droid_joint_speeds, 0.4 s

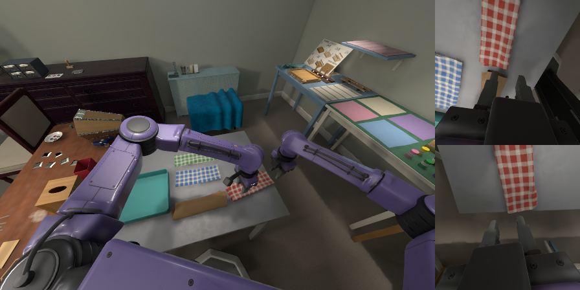R joints 82 40 87 93 -66 -99 -43, 532 -164 141, 0 0 -100, 81 59 0, 33. L joints 94 15 73 99 -63 -88 55, 427 -21 142, 0 0 -100, -81 -58 0, 34. Torso joints 776. Base. Camera 127 18 730, 64 15 -75, 23 -97 0

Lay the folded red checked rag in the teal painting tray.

[-0.10, -0.06, -0.05, -0.08, -0.14, 0.15, -0.06, 0.64, -0.11, -0.04, -0.08, -0.09, -0.14, 0.12, -0.07, 0.64, 0.000, 0.000, 0.000, 0.000]
